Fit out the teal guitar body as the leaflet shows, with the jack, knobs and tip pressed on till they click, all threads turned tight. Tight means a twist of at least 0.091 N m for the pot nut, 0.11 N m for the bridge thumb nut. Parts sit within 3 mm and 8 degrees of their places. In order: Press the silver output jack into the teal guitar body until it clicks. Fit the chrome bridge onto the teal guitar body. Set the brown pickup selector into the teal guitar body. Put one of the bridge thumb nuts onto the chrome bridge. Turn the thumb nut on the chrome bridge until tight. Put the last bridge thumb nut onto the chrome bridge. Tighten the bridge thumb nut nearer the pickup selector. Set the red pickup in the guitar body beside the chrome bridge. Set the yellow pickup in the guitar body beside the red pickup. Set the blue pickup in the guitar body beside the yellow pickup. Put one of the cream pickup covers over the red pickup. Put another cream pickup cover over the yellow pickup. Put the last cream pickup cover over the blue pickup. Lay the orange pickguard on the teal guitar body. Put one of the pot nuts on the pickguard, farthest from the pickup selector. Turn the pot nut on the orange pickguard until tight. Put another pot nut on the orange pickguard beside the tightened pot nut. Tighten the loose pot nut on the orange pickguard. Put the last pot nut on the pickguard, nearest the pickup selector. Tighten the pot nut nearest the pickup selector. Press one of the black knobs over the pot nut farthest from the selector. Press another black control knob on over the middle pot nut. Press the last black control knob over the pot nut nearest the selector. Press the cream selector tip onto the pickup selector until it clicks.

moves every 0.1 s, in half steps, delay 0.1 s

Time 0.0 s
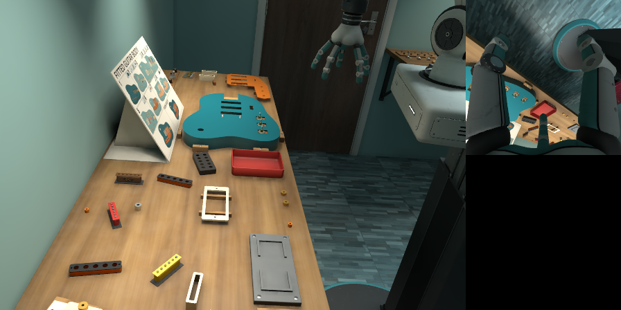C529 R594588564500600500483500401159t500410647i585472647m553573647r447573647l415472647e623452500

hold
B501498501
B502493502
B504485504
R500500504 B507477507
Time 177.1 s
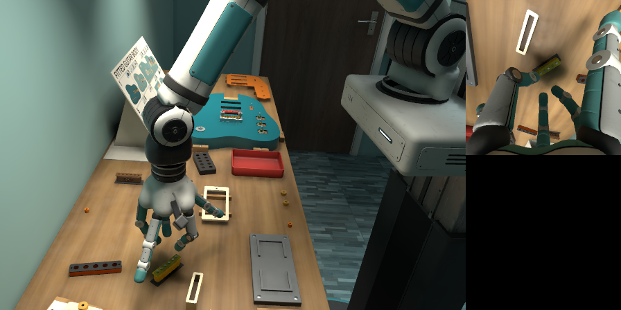C529 R479630392500600501419499559031t500476647i610464632m513519647r487519647l389464631e534485417

R500518496
R501504502
hold
hold
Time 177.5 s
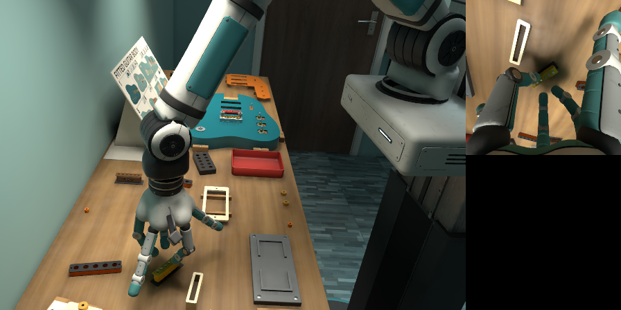C529 R479633391500600500420500560031t500476647i610464632m513519647r487519647l389464631e533487416

hold
hold
R502498504
R501498506
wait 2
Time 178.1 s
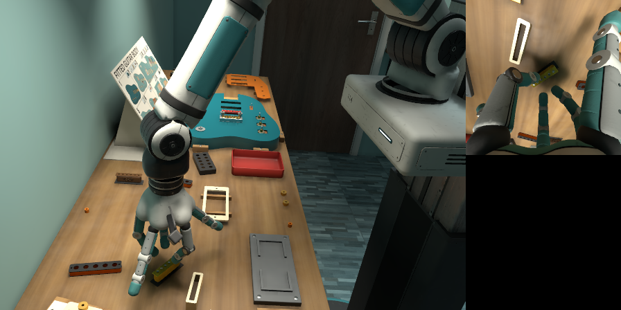C529 R479633392500600500420500560031t500476647i610464632m513519647r487519647l389464631e533487416

hold
R501510502500498500500
R501522502500496500500
R501530502
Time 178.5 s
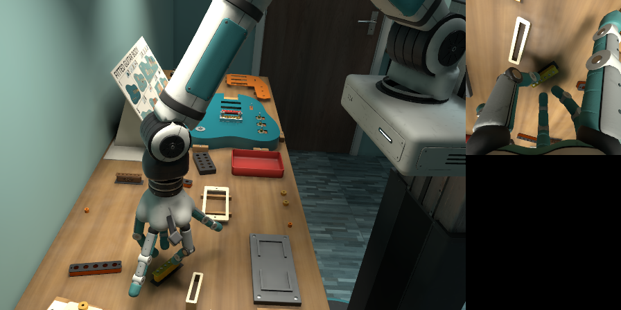C529 R479636392500600501419500559031t500476647i610464632m513519647r487519647l389464631e531489416

R501532502498498501500
R502526504
R502518504
hold
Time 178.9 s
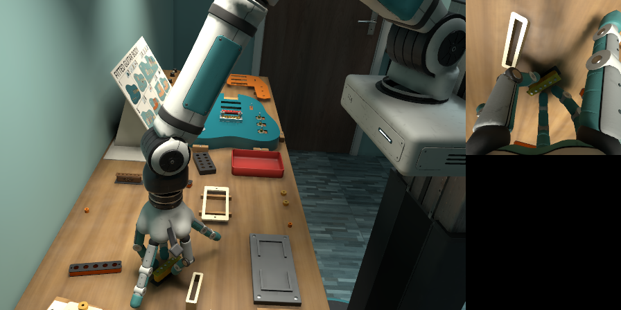C529 R479641392500600500419500559031t500476647i610464632m513519647r487519647l389464631e529492415

hold
hold
hold
Rt500504500i503499497m498496500r502497500l498500498
Rt500505500m497495500r503496500
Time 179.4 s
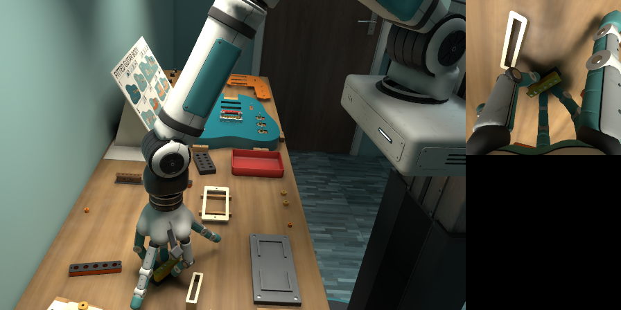C529 R479642392500600500419500559031t500477647i610464632m513519647r487518647l389464631e529493415

Rt500505500m497495500r503496500
Rt500505500m496495500r503495500l498499498
Rt500505500m496495500r503495500
Rt500505500m496495499r503495500
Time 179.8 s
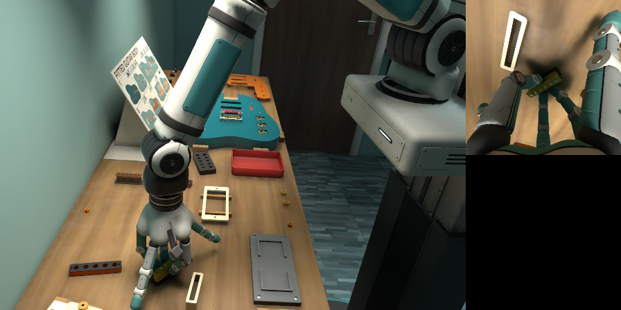C529 R479642392500600500419500559016t500484647i610464632m509513648r490513647l389464631e529493415

Rt500501500m496494499r504495499
Rt500503498m498496498r502497498
Rt500508495i501500499m496494496r504495496l501500500
Rt500513493i497501502m495492494r505493495l504501504
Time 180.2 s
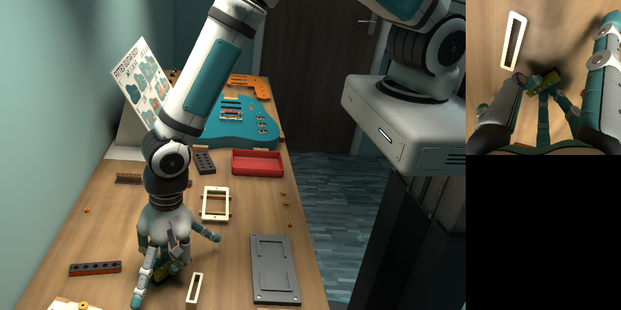C529 R479642392500600500419500559013t500484647i610464632m507510648r492511647l389464631e529493415

R501494502t500512493i494502505r505493495l506502505
R501488502i494502504m495492494r504492495l506502505
R501474502i497501503l506502504
R502458504t500511494i499500501l506502504
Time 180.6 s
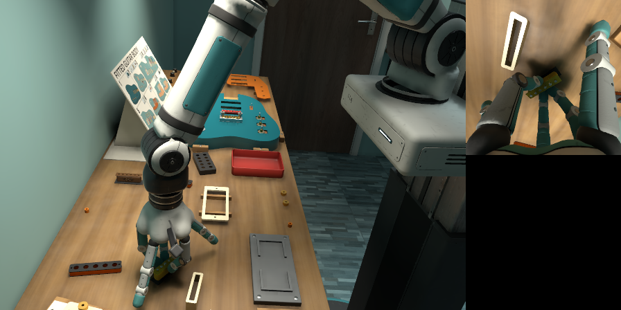C529 R479639392500600500419500559011t500486646i600467640m507510646r493510646l397467638e530491415

R509440516500506500500m496491495
R517426536500520500500i499500500l506502504
R530430563500536500500
R541448587499546498500i498501501l505502503
